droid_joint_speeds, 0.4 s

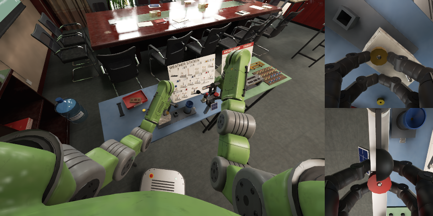R joints 10 21 73 19 121 147 81, 596 -287 273, -1 0 -100, 86 51 -1, 16, tips 19 -15 145, 18 17 145, -18 17 145, -18 -16 145. L joints -20 27 5 81 119 149 117, 543 32 116, -1 0 -100, -93 37 1, 19, tips 18 17 147, 18 -18 146, -18 -6 142, -18 6 142. Torso joints 752. Base. Camera 106 6 807, 56 6 -83, 10 -99 0

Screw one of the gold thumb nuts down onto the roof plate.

[0.00, 0.00, 0.01, 0.00, 0.00, 0.00, 0.00, 0.99, 0.000, 0.000, 0.000, 0.000, 0.000, 0.000, 0.000, 0.000, 0.000, 0.000, 0.000, 0.000, -0.05, 0.02, 0.16, -0.27, 0.15, -0.20, -2.02, 0.97, 0.000, 0.000, 0.000, 0.000, 0.000, 0.000, 0.000, 0.000, 0.000, 0.000, 0.000, 0.000, 0.000, 0.000, 0.000, 0.000]
